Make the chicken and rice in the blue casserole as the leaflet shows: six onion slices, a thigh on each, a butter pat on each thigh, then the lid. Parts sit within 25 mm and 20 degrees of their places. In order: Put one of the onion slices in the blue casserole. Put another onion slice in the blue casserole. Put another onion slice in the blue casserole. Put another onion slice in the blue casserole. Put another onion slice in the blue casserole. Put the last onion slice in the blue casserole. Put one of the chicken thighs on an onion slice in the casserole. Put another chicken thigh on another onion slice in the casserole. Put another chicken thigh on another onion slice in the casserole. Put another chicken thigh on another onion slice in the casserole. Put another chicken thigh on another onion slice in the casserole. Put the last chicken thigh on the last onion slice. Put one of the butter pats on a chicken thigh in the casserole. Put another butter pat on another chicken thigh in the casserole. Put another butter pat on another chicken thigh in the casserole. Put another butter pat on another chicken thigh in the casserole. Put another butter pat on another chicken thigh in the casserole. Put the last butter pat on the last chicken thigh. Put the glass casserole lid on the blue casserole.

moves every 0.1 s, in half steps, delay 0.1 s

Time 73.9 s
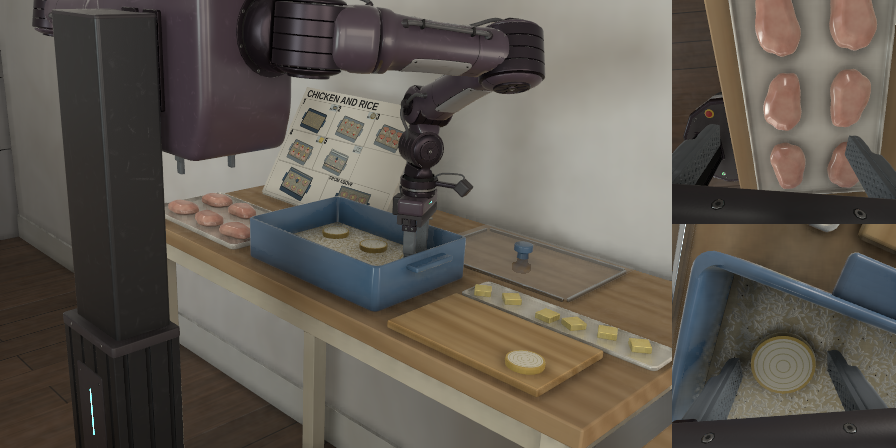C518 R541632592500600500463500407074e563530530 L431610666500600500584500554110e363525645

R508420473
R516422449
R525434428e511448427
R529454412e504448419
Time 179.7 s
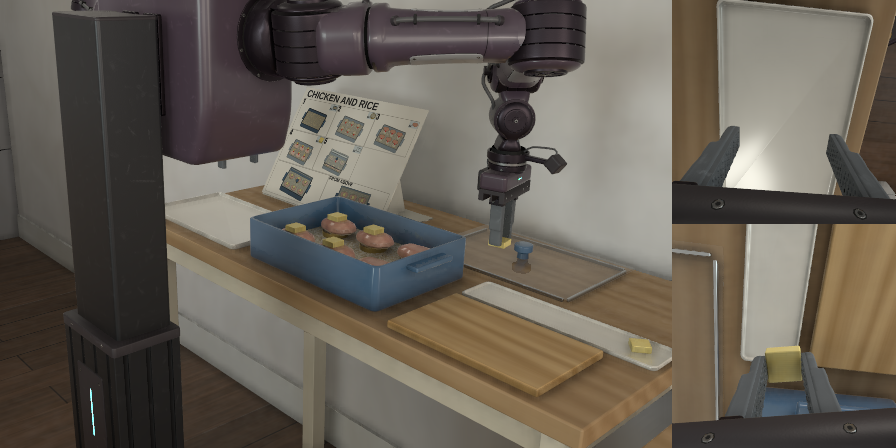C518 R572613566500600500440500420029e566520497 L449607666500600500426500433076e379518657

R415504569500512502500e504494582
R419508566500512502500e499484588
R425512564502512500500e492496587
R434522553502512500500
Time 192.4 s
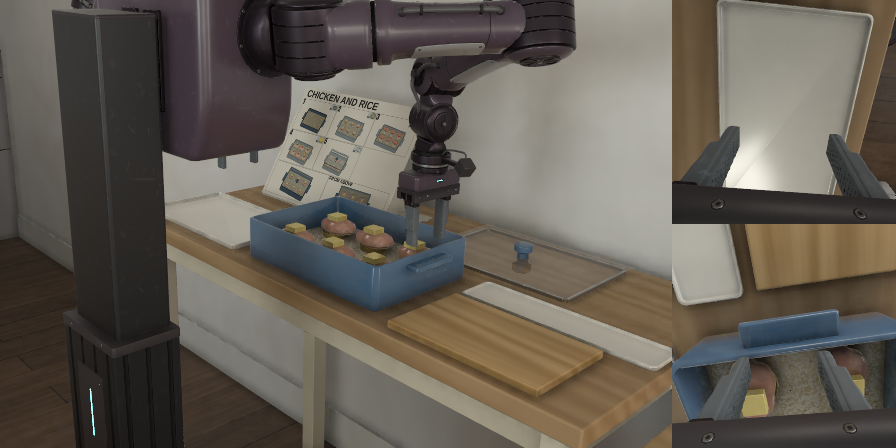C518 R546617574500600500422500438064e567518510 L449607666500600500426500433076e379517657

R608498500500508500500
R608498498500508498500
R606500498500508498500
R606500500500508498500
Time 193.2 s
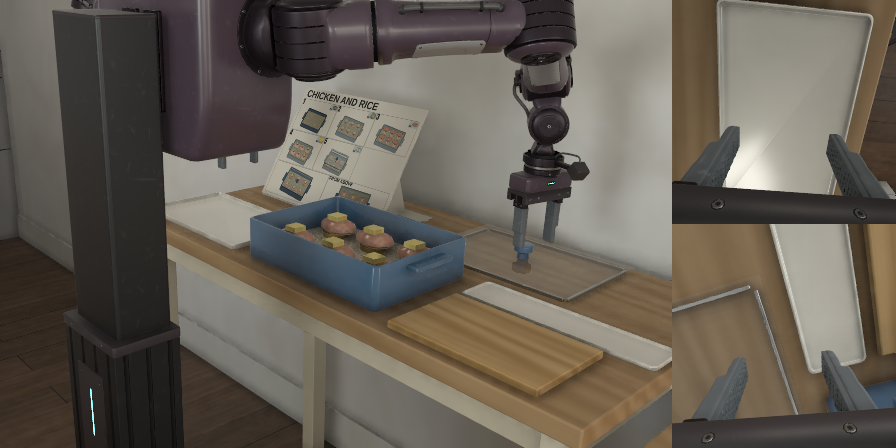C518 R595617574499600500414499448064e567518511 L449607666500600500426500433076e379517657

R586516500500506498500
R558518500500504498500
R528518498500504498500
R510510497
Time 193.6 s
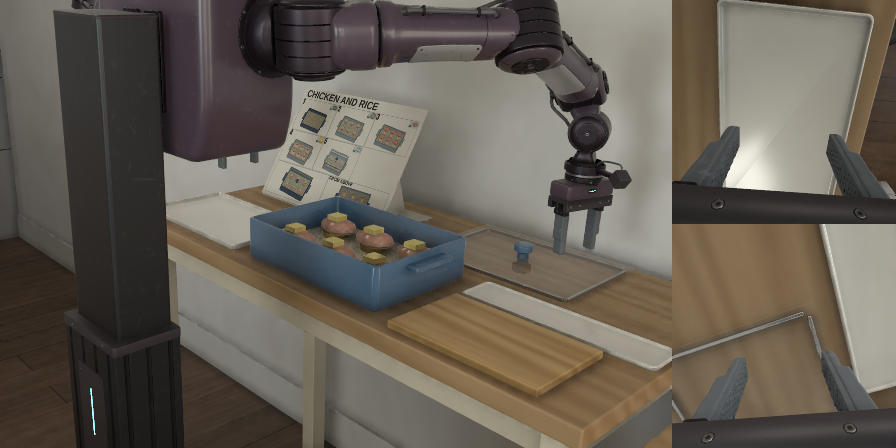C518 R611621575499600499412499452064e566522522 L449607666500600500426500433076e379517657

hold
hold
hold
hold
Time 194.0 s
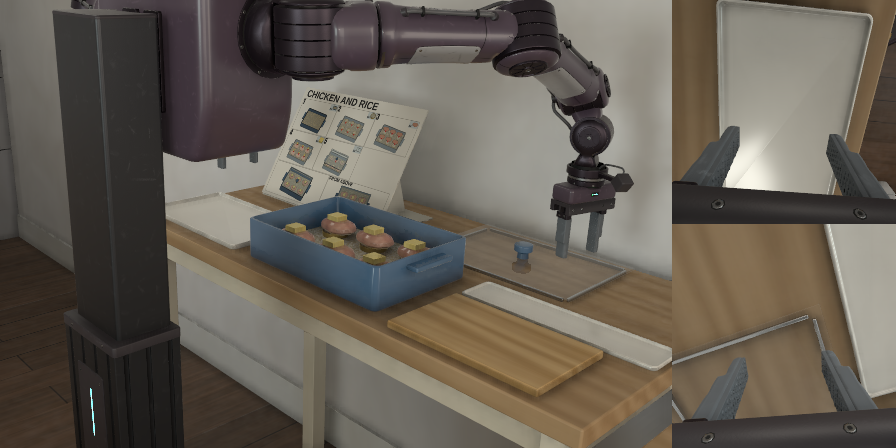C518 R612622575500600500412500453064e565523524 L449607666500600500426500433076e379517657

hold
B500500505
B500499518
B500498535
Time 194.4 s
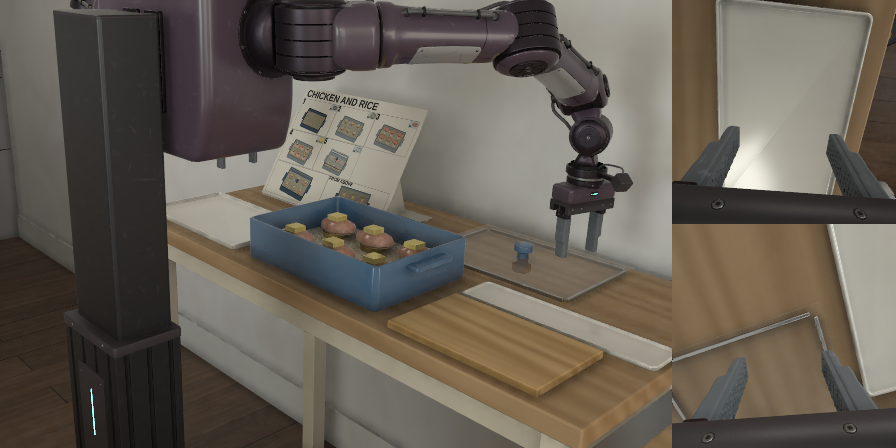C518 R612622577500600500412500452064e566523524 L448607666500600500427500432076e378517656

B499498550
B499498557
B500498556
B500499548
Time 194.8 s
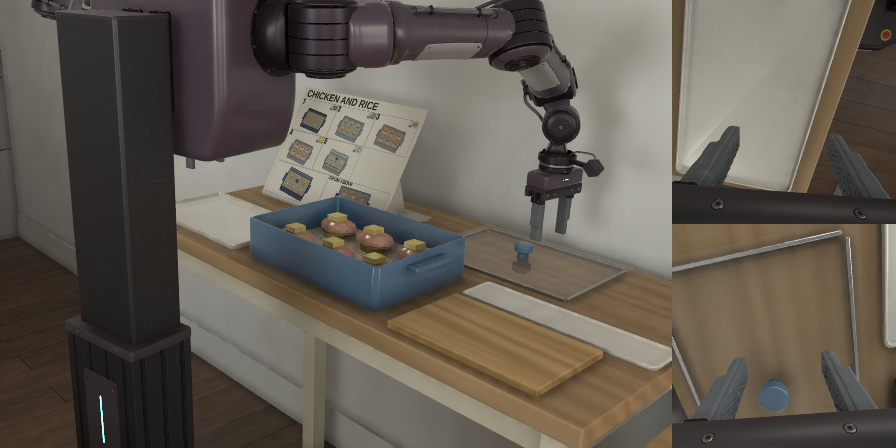C518 R604622602500600500421500439064e567523541 L428607664500600500438500421076e363517646

B500499534
B500499516
hold
hold
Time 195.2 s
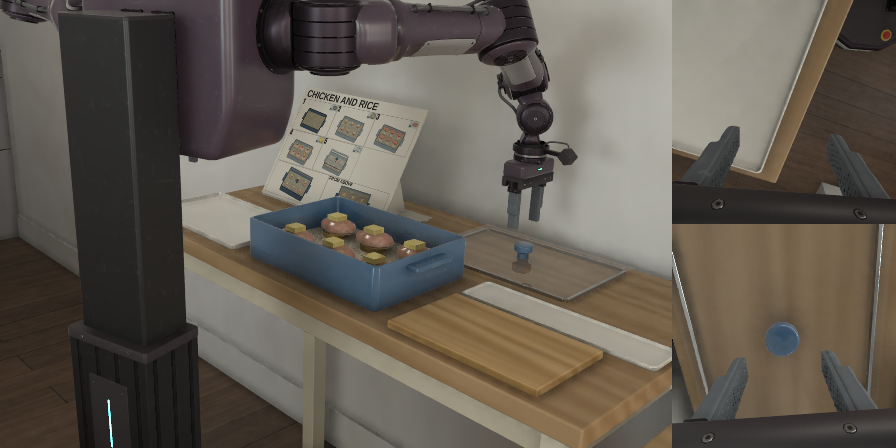C518 R598622616500600499427500432064e566523555 L417607663500600500445500416076e352517636

hold
hold
hold
R498508498
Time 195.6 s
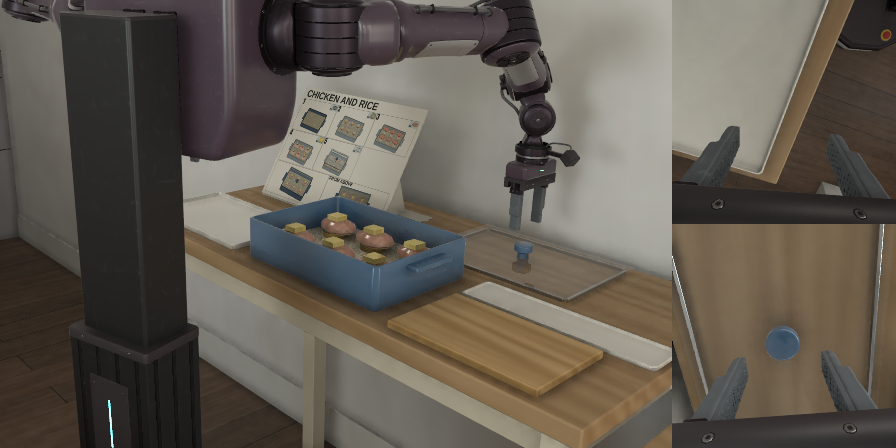C518 R599622615500600500426500432064e566523554 L418607663500600500445500416076e352517637

R500524496
R500542494
R500552496
R498548498
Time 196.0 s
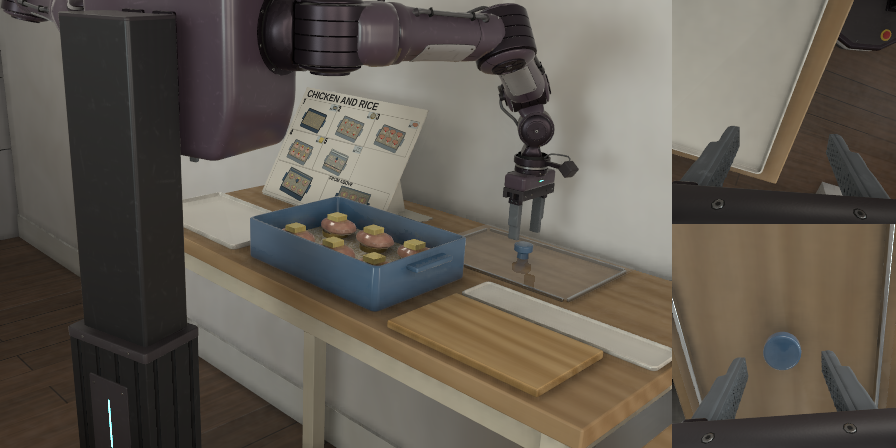C518 R599629615500600500426500432064e565526555 L418607663500600500445500416076e352517637

R498538498
R498524496
R500512496502500500463
hold
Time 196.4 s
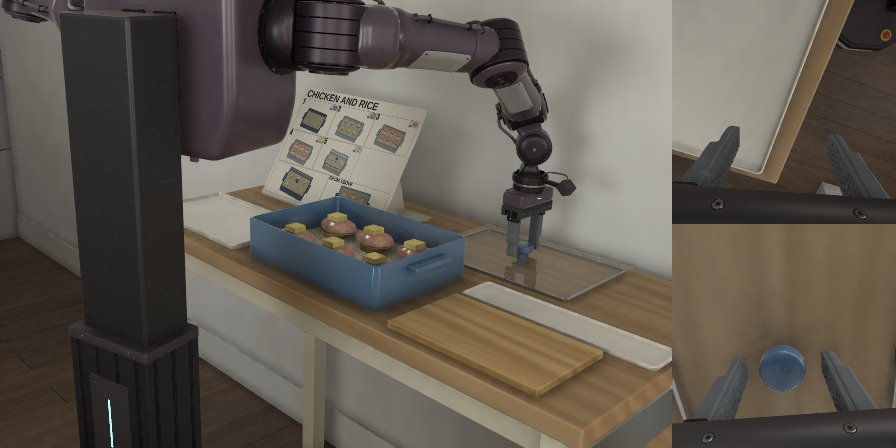C518 R599637615500600500427500432064e563532558 L418607663500600500445500416076e352517637

R498502496
hold
hold
hold
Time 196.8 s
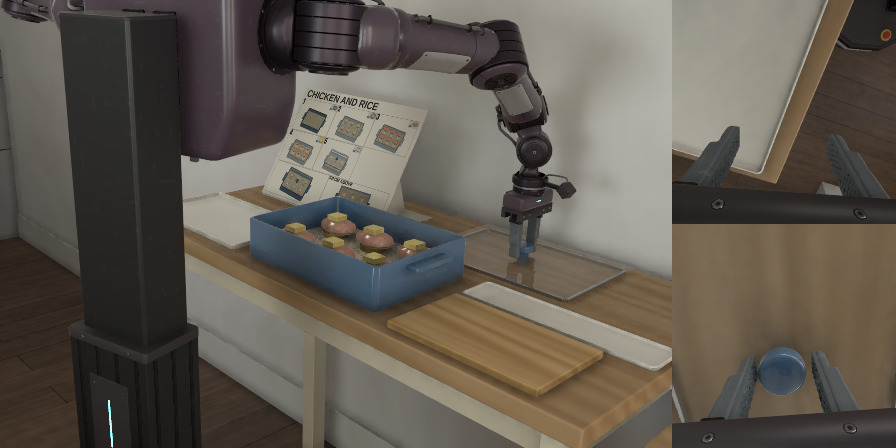C518 R599637615500600500427500432047e563533558 L418607663500600500445500416076e352517636

hold
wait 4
R496496494
hold
hold
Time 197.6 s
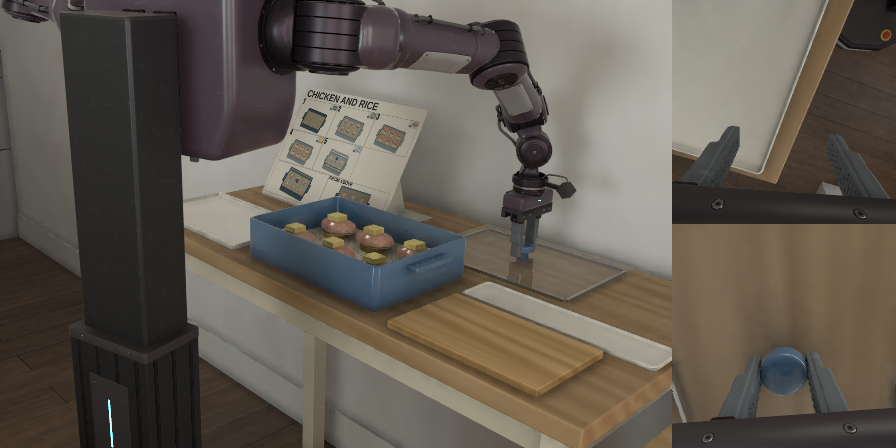C518 R599637615500600500427500432037e564532558 L418607663500600500445500416076e352517636

R496488496
R496474496
R498450498
R498428498
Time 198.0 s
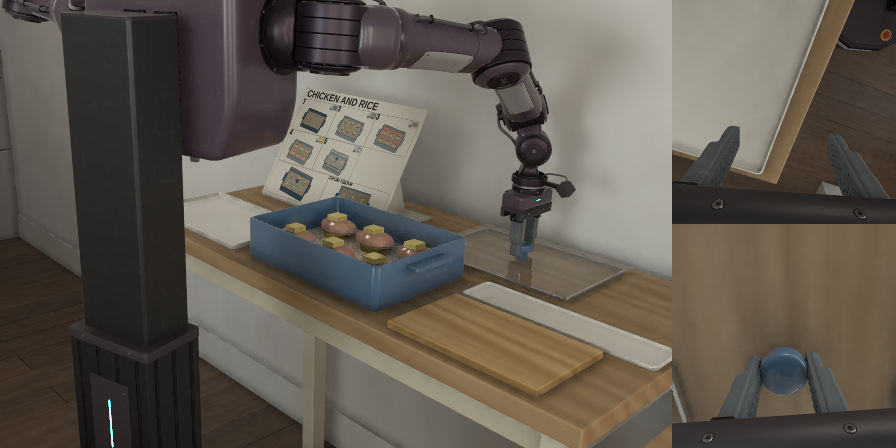C518 R598636615500600500427500432037e564531557 L418607663500600500445500416076e352517636

R494406494
R485400493
R475416492e508452479
R465440487
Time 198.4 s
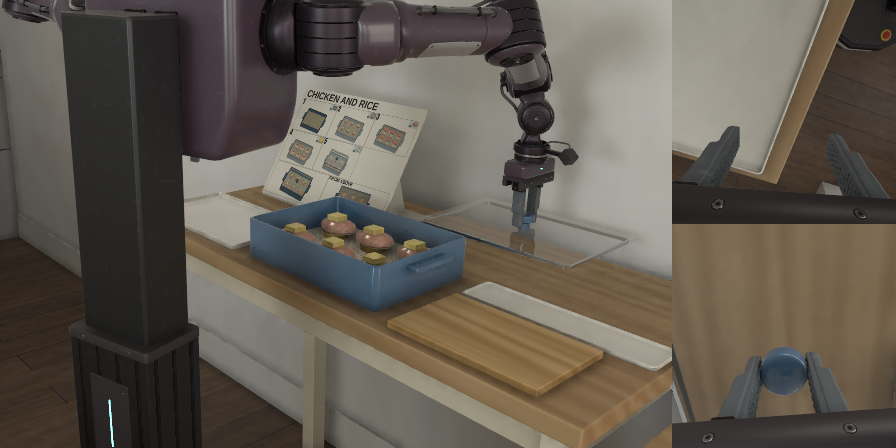C518 R597619614500600500427500432037e568521551 L418607663500600500445500416076e352517636

R450464482
R436484477
R420492472
R405492467
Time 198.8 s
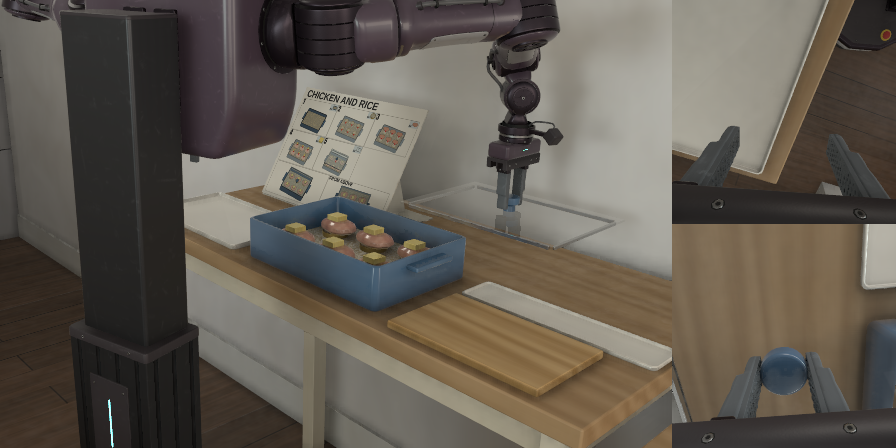C518 R587611611500600500426500432037e570516542 L418607663500600500445500416076e352517637

R397492466
R393494468e503500484
R392494474e498498502
R392494480e495498516
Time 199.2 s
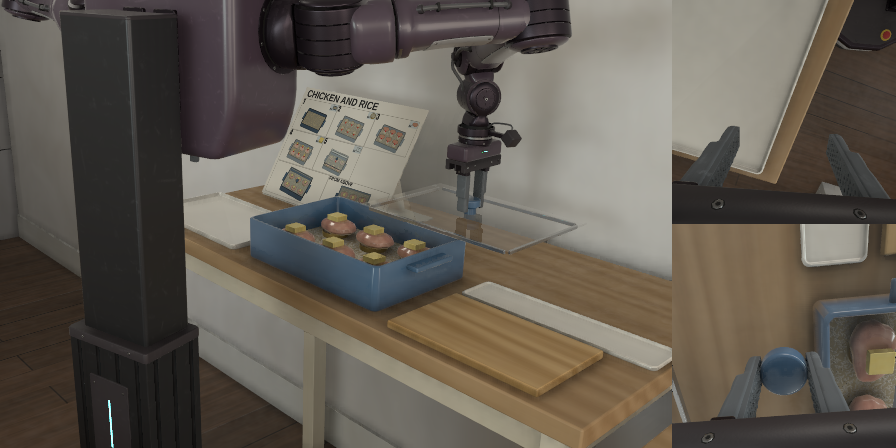C518 R565611604501600501426501433037e572516535 L418607663500600500445500416076e352517636

R391494486e494500527
R391494490e489502541
R391492496e486502551
R392494500e479494564
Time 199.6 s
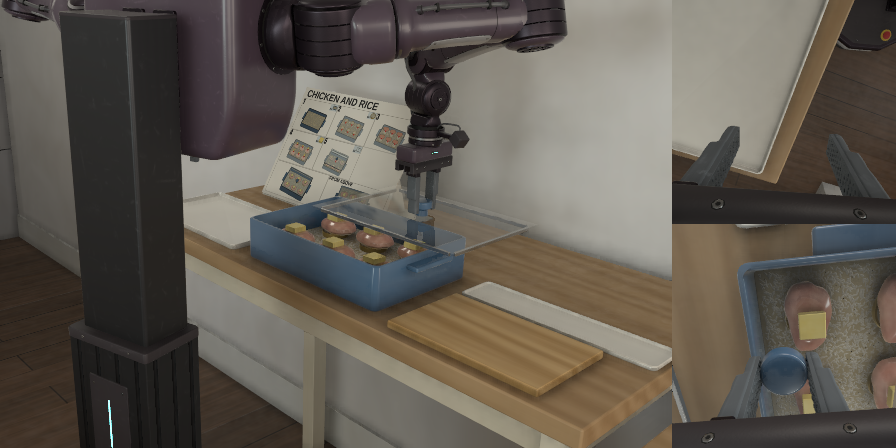C518 R541611601501600500426501433037e571516539 L418607663500600500445500416076e352517637

R402494503e473482568
R414494506e471488564
R432496505e472500554
R448498504e477504542
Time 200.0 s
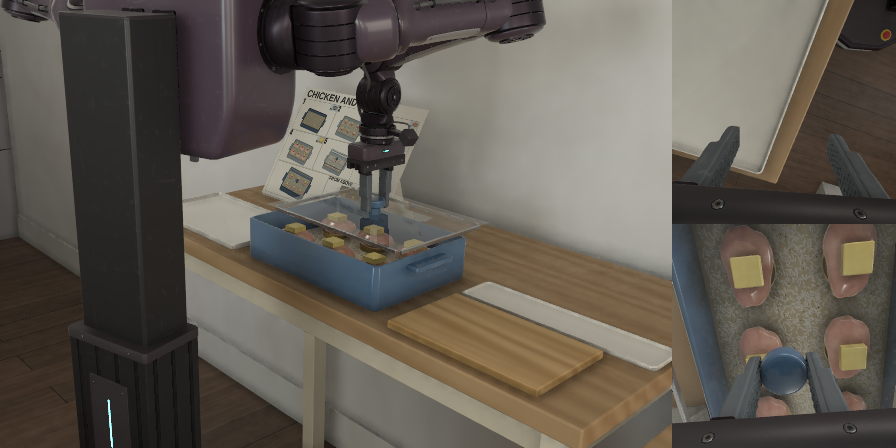C518 R522611602501600500426500433037e566514553 L418607663500600500445500416076e352517637

R470502502e484504527
R486504499e491506515
R496500496e496504506
Re498500502
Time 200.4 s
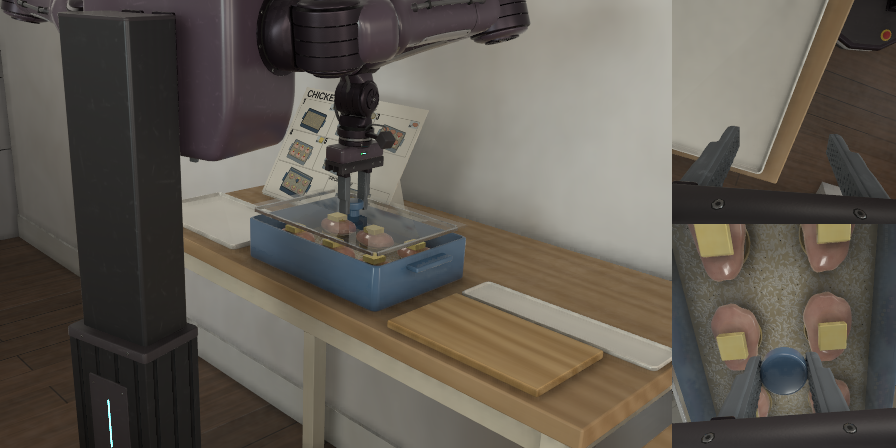C518 R511613604500600500426500432037e563516559 L418607663500600500445500416076e352517637

hold
hold
hold
hold
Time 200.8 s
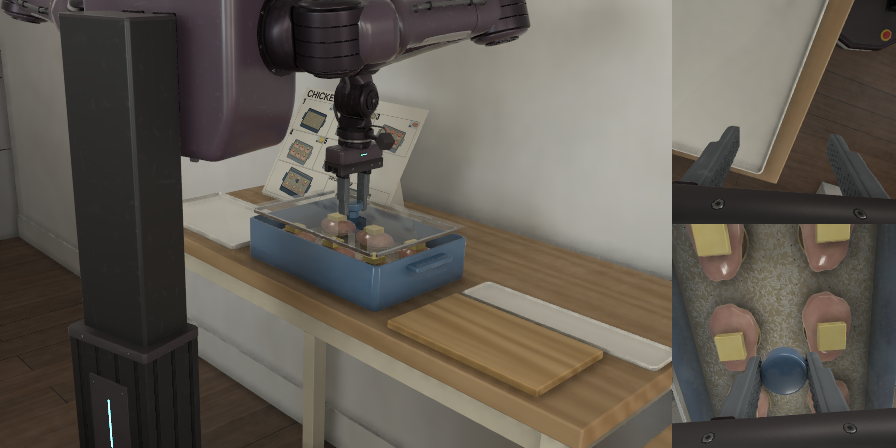C518 R511613604500600500426500432037e563516559 L418607663500600500445500416076e352518636

R502494498
R504494498
hold
hold
hold
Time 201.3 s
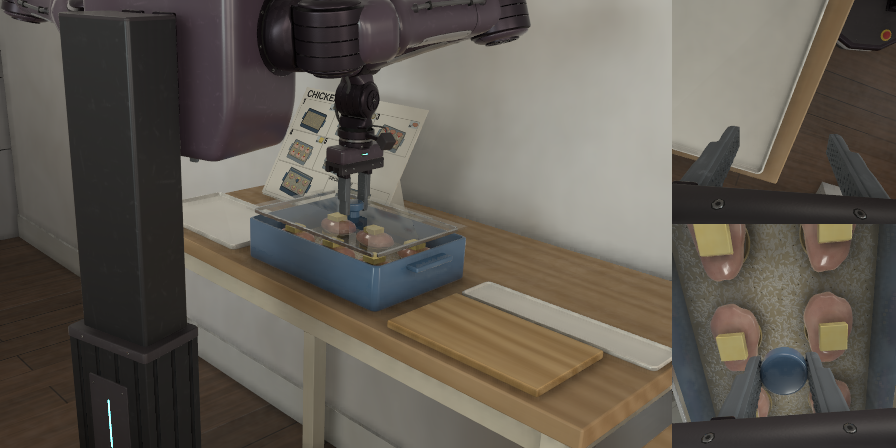C518 R512613604500600500427500432037e563516559 L418607663500600500445500416076e352518637

R502498496
R504504496
R504506496
R502506498
R500508498
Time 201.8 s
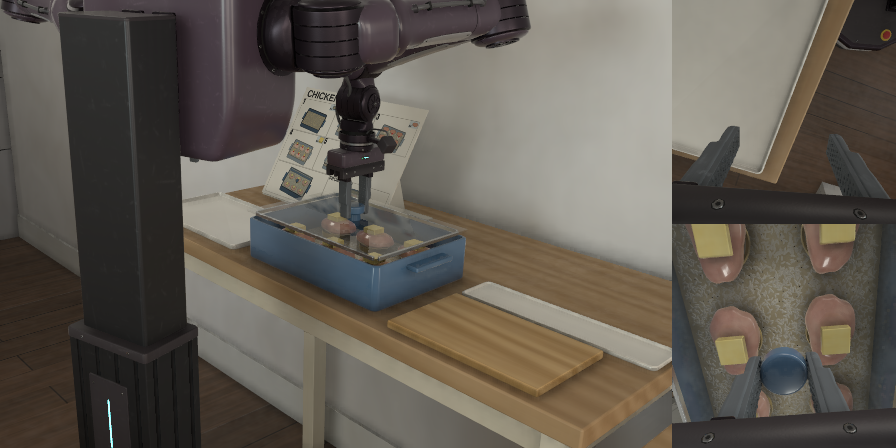C518 R512615604500600500426500432037e563517559 L418607663500600500445500416076e352518636

R498506496
R500502496
R500498498
hold
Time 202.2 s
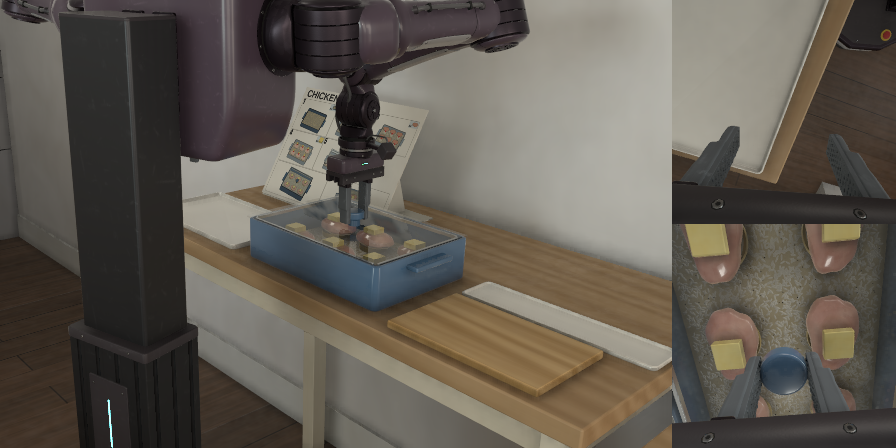C518 R512618604500600500427500432037e563519559 L418607663500600500445500416076e352518636

hold
hold
hold
R500502496500500500527
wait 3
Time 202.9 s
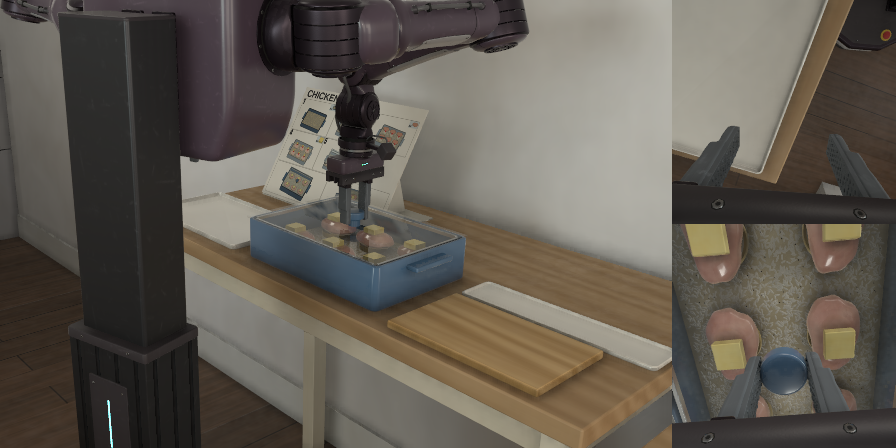C518 R512618604500600500426500432037e563519560 L418607663500600500445500416076e352517637

hold
hold
R502496496
R502484496
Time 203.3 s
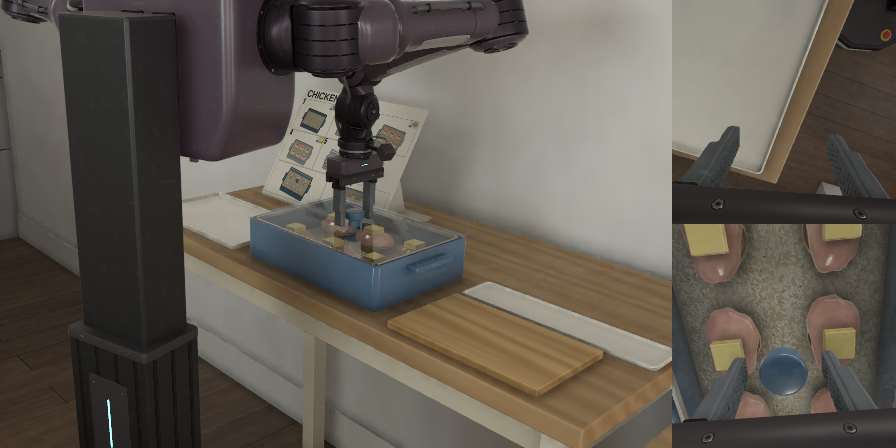C518 R512618604500600500426500432064e563519560 L417607663500600500445500416076e352517637

R502466498
R504440496e497448492
R509420489e500430480
R530422478e509430455
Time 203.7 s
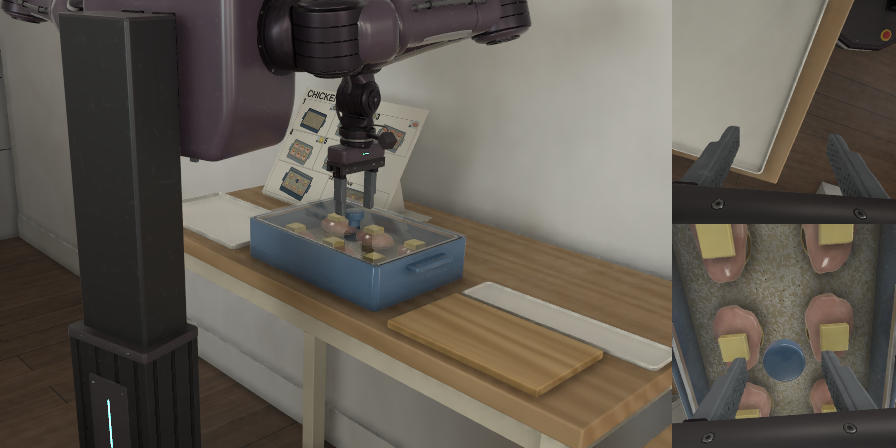C518 R512611604500600500427500432064e563513558 L418607663500600500445500416076e352517637

R553436464e517440431
R571458453e524472416
R582480446e527500408
R586492443e523510406
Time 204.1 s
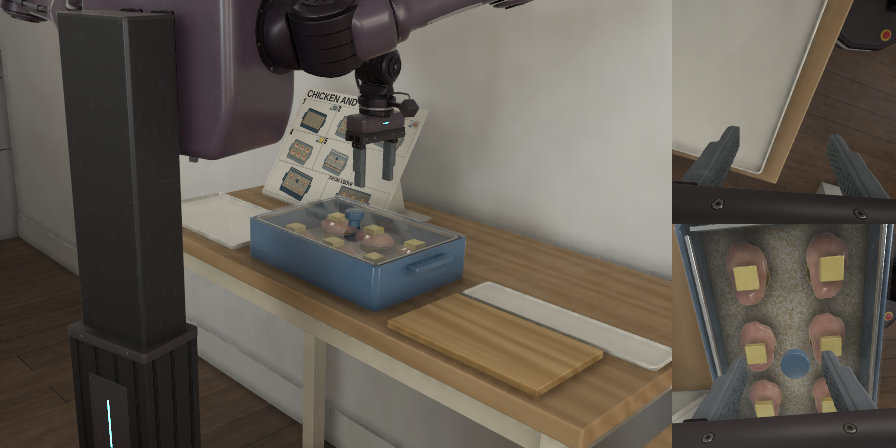C518 R523597597500600501426501432064e567501543 L417607663500600500445500416076e352517637

R584494444e517512404
R584494444
R580494446
R571496453
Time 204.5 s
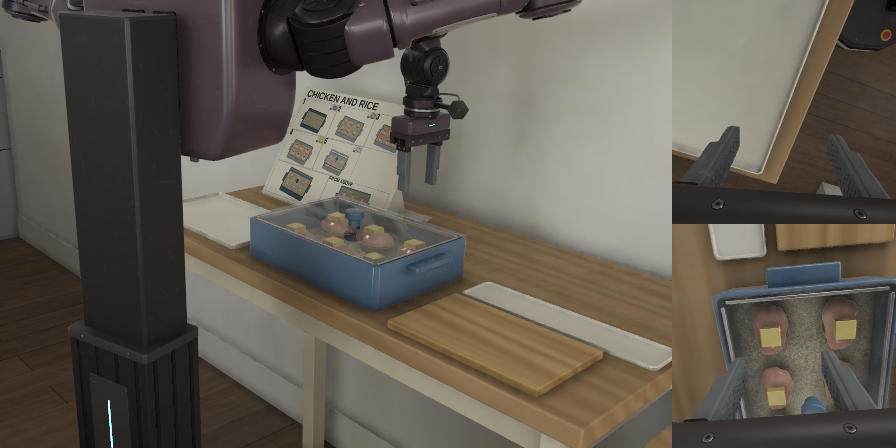C518 R542595585500600501426500432064e571505520 L418607663500600500445500416076e352517637

R559496459
R542496473
R523498484
R509500491
